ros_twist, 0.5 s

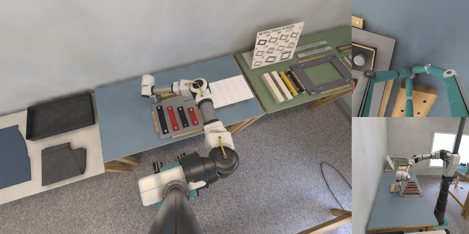R 653 -59 15, 9 -13 -99, 97 -23 12, 9, tips 0 -6 196, 13 4 198, -13 5 198. Base. Camera 32 -22 1140, 34 -11 -93, -30 -95 0

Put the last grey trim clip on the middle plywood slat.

twist: {linear: {x: -0.005, y: 0.004, z: 0.046}, angular: {x: 0.00, y: 0.00, z: 0.00}}
gripper: {position: 0.000}
thumb: {thumb_x: 0.000, thumb_y: -0.001, thumb_z: 0.002}
index: {index_x: -0.002, index_y: 0.000, index_z: 0.000}
middle: {middle_x: 0.000, middle_y: 0.000, middle_z: 0.000}
cmd_vel: {linear: {x: 0.000, y: 0.000}, angular: {z: 0.000}}
